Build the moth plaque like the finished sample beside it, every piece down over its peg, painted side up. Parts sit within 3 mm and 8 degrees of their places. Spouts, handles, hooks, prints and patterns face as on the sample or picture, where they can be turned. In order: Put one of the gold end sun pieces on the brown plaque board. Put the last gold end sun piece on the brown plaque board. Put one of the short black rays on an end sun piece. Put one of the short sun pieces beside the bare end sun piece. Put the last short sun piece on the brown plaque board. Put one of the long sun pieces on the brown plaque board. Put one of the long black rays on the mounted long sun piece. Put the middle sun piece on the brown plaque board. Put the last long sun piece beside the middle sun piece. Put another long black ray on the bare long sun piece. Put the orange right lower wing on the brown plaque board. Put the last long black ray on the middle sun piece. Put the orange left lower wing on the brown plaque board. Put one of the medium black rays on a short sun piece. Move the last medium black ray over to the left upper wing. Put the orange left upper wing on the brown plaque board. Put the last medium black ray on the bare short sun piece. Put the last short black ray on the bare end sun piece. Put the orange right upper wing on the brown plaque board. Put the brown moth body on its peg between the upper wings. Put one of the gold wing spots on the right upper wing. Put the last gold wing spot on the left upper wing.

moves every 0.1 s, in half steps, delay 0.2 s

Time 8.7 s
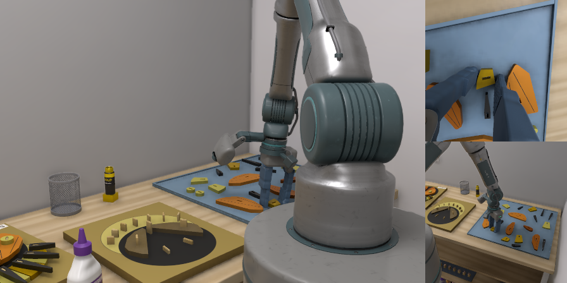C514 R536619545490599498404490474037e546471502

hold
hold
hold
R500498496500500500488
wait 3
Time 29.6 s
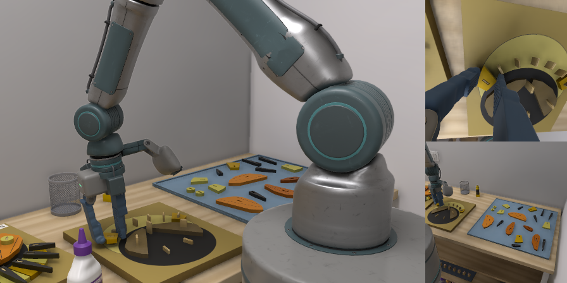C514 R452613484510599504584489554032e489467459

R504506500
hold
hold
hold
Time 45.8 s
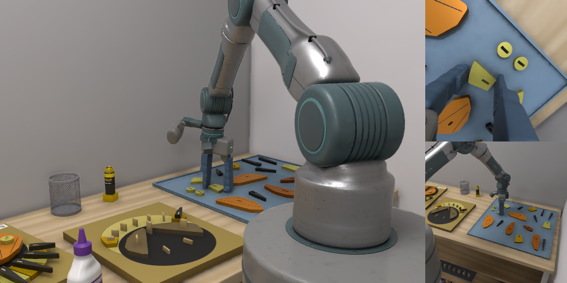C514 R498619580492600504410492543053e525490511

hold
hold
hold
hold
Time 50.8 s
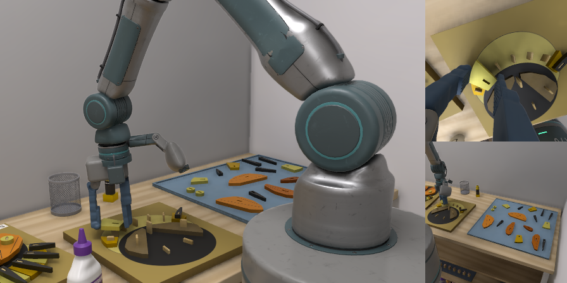C514 R454609491509600501598491517048e493465463

R502502498
R502502500
R504502500
R502502500
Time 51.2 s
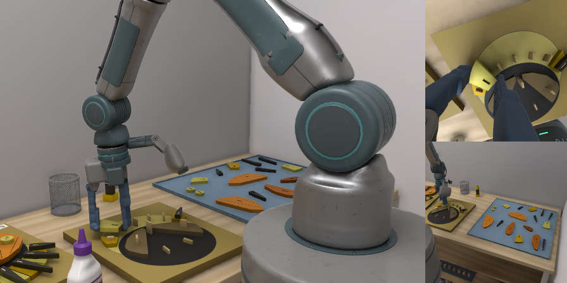C514 R454610491509600501598491517048e492466463

hold
R502502500
R504506500
R504508500
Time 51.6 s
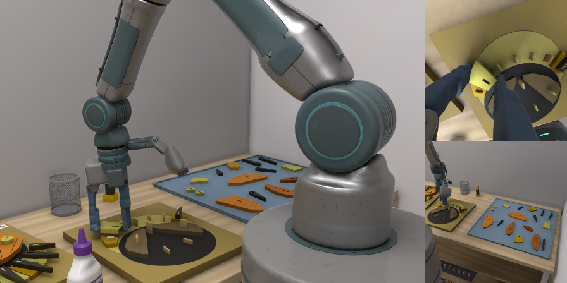C514 R454611491509600501598491517048e491466464

R504508498
R504506498
R504508498
R504508500
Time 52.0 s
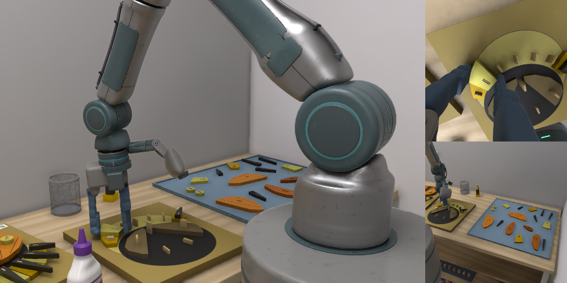C514 R454613491509600501598491517048e491468464

R504508500
hold
hold
hold
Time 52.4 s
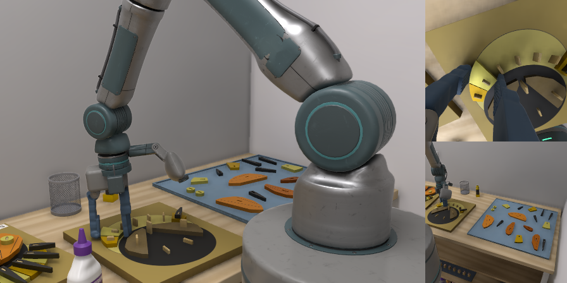C514 R454615491509600500598491517048e490469465

R504498498500500500510
R504498498500500500504
hold
hold
hold
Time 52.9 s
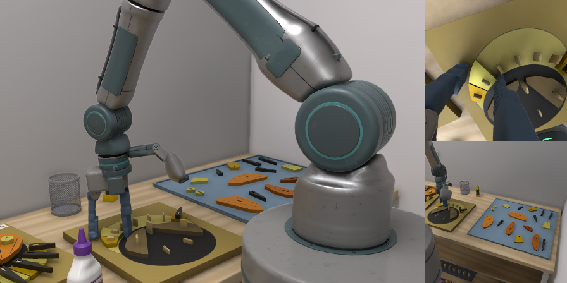C514 R454615491509600500598491517053e490469465

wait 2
R502494500
R502490500
R504484500
R504476500
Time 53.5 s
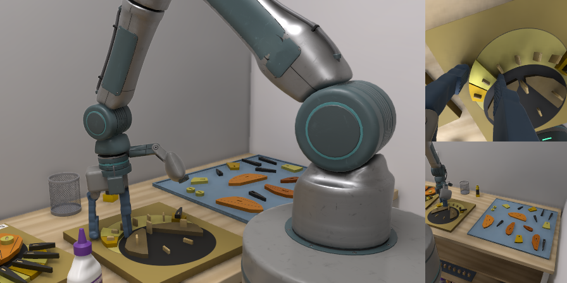C514 R454614491509600501598491517053e490468465

R504470504
R507468509
R514470525500502500504
R525478548500506500500
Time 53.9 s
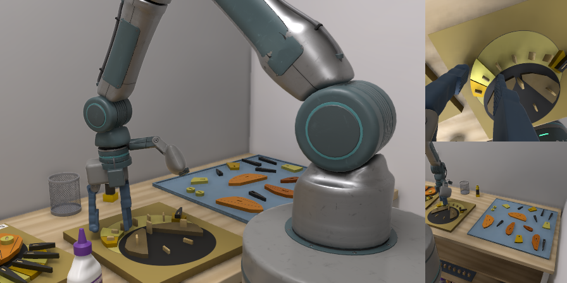C514 R454609492509600501598491517053e493465464

R535486571500508500500
R541494591500510500500
R546496602500512500500
R550498606502512500500
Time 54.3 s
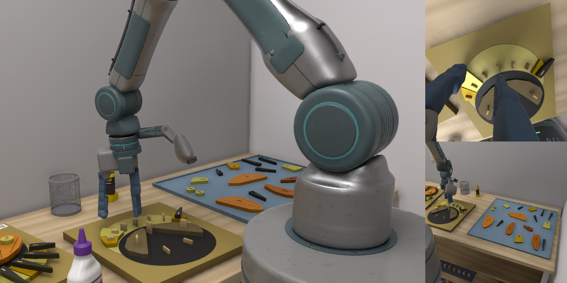C514 R461607507509600499599491512057e498465470

R550498606502512500500
R548496604502512500500
R548496606502512500500
R550498606502512500500
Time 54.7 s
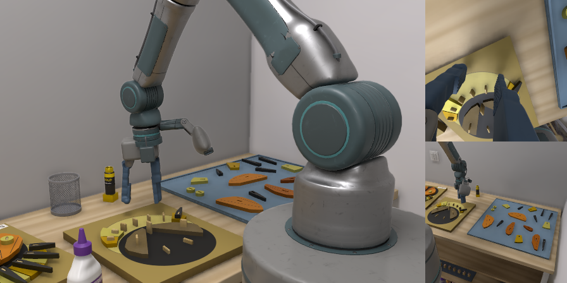C514 R470607529509600499600491503057e504469481

R550498606502512500497
R548498606502512500500
R548496606502512500500
R548496606502512500500
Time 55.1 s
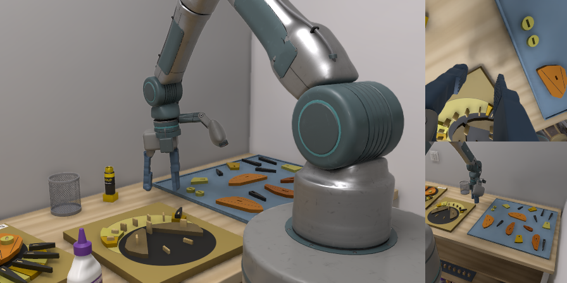C514 R478607547509600498600491496054e509474492

R548498604504512500500
R546504604504512500500
R546510602502512500500
R546518602502512500500
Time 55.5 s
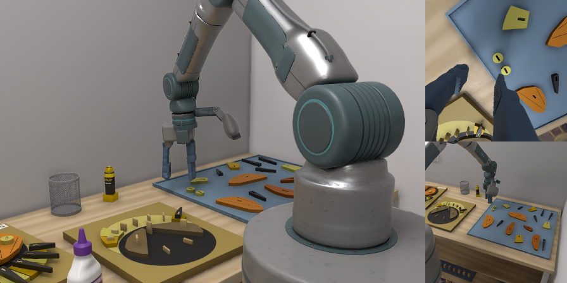C514 R488607569509600498599491487054e515483503

R543524592502510502500
R535526577502508502500
R525524554502506500500
R513518529
